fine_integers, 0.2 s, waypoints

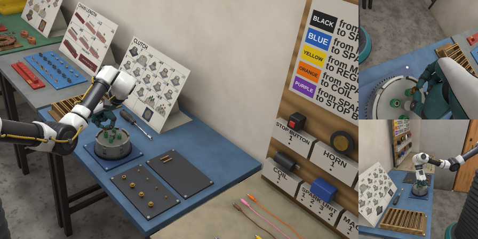R 543 -290 965, -2 -14 -99, 7 99 -14, 0, tips 18 35 106, 19 55 108, 6 45 62, -10 42 56, -22 42 51. Base. Camera -544 -845 1852, 80 20 -57, 28 -96 7
54262,-29020,96546,-1051,-31198,2198,24,1769,3484,10635,1884,5510,10826,644,4506,6219,-1044,4222,5608,-2202,4170,5112,0,0,0

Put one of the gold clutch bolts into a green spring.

54332,-29056,96281,-1102,-31084,1771,58,1791,4166,10265,2001,4946,10437,648,4425,6289,-1063,4239,5573,-2162,4175,5124,-17,-33,1
